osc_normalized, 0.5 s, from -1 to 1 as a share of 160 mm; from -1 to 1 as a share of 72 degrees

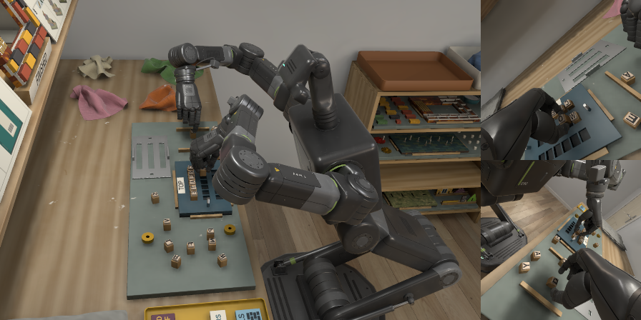R 442 -273 62, 0 0 -100, -10 99 0, 19, tips 15 23 124, 15 71 125, 7 43 74, -10 40 66, -22 39 60. L 435 -41 61, 0 0 -100, -100 1 0, 4, tips 16 -34 124, 16 -62 125, 7 -45 63, -10 -42 56, -22 -42 51. Base. Camera 592 1049 894, -19 -79 -58, -98 18 8

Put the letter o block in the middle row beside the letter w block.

[-0.001, 0.012, -0.002, 0.000, 0.000, 0.000, 0.61, 0.000, 0.000, 0.000, 0.000, 0.000, 0.000, 0.000, 0.000, 0.000, 0.000, 0.000, 0.000, 0.000, 0.000, 0.000, -0.005, 0.014, -0.006, 0.000, 0.000, 0.000, 1.00, 0.000, 0.000, 0.000, 0.000, 0.000, 0.000, 0.000, 0.000, 0.000, 0.000, 0.000, 0.000, 0.000, 0.000, 0.000, 0.000, 0.000, 0.000]
